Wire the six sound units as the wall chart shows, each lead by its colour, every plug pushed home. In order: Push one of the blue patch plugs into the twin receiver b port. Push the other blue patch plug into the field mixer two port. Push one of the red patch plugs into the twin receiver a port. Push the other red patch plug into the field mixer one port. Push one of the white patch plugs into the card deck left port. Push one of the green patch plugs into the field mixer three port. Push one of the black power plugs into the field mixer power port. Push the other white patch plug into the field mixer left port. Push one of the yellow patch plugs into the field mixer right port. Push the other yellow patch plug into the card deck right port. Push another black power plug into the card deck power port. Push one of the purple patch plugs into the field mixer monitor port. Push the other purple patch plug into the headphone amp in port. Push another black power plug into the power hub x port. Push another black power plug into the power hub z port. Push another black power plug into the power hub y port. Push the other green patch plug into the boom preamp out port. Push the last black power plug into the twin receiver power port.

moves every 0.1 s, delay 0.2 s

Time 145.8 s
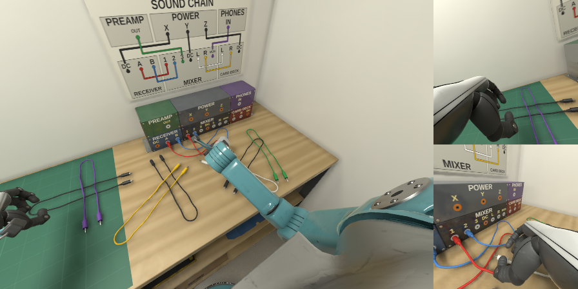C545 R496621363453579539564500577012t517528606i517566608m507544574e556612283 L393598294505588547573529439012t517472607i517434608m506456574e388582187 E469545

R501511499
R501510499
R501508499
R500505499
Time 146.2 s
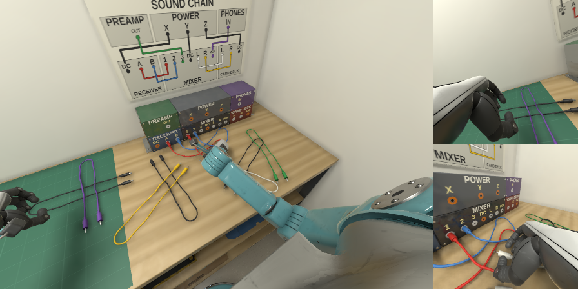C545 R496626364455579542568500573012t517528606i517566608m507544574e556612283 L393598294505588547573529439012t517472607i517434608m506456574e388582187 E469545

R500504499
R500503500
Rm499500500
hold
